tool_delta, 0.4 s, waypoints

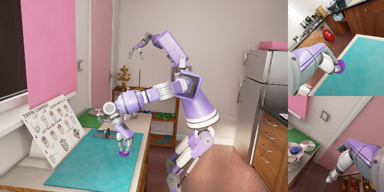R -63 143 1968, 0 100 0, -99 0 10, 96, tips 15 -12 123, 21 106 124, 4 106 125, -13 107 122. L -69 533 975, -1 100 0, -87 0 49, 1, tips 15 -35 124, 16 -58 125, 6 -44 64, -10 -42 56. Base. Camera 623, 1 24 97, 100 -6 0

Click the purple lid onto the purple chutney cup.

R500500500 L481546455500499534499t501489497i502511497m500500499r500500500 B500500500
